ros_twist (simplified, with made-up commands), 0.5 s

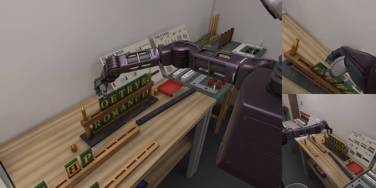R 674 -65 211, 0 0 -100, 99 -10 0, 21, tips 13 22 105, 20 55 106, 5 56 106, -8 34 55, -18 33 50. Base. Camera 85 403 729, 50 -65 -58, -80 -61 -1

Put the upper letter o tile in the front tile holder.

twist: {linear: {x: -0.001, y: -0.001, z: -0.034}, angular: {x: 0.00, y: 0.00, z: 0.00}}
gripper: {position: 0.004}
thumb: {thumb_x: 0.000, thumb_y: 0.013, thumb_z: 0.000}
index: {index_x: 0.000, index_y: -0.018, index_z: 0.000}
middle: {middle_x: 0.000, middle_y: -0.018, middle_z: 0.000}
ring: {ring_x: 0.000, ring_y: 0.000, ring_z: 0.000}
little: {little_x: 0.000, little_y: 0.000, little_z: 0.000}
cmd_vel: {linear: {x: 0.000, y: 0.000}, angular: {z: 0.000}}
